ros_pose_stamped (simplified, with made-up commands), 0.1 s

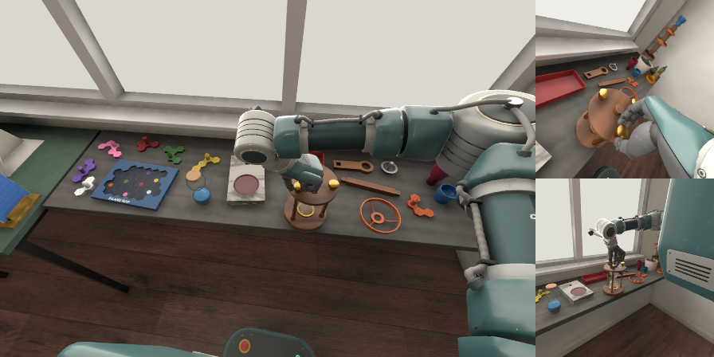R 463 -7 200, 1 1 -100, 40 -92 -1, 21, tips 15 28 125, 24 64 126, 6 64 126, -10 40 66, -21 39 60. Base. Camera 127 11 665, 59 11 -80, 18 -98 0
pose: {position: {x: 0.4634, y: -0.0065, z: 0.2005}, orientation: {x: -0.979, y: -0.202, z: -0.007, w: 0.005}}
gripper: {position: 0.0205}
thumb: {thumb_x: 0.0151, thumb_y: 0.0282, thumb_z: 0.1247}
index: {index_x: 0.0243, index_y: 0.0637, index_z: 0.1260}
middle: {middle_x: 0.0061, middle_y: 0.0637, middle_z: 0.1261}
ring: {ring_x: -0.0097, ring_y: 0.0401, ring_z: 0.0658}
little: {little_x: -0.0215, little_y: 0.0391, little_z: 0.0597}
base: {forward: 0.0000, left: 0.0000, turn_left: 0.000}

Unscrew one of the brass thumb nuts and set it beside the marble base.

pose: {position: {x: 0.4642, y: -0.0069, z: 0.2004}, orientation: {x: -0.933, y: -0.359, z: -0.005, w: 0.005}}
gripper: {position: 0.0060}
thumb: {thumb_x: 0.0151, thumb_y: 0.0325, thumb_z: 0.1232}
index: {index_x: 0.0233, index_y: 0.0616, index_z: 0.1249}
middle: {middle_x: 0.0061, middle_y: 0.0613, middle_z: 0.1246}
ring: {ring_x: -0.0098, ring_y: 0.0400, ring_z: 0.0655}
little: {little_x: -0.0211, little_y: 0.0391, little_z: 0.0590}
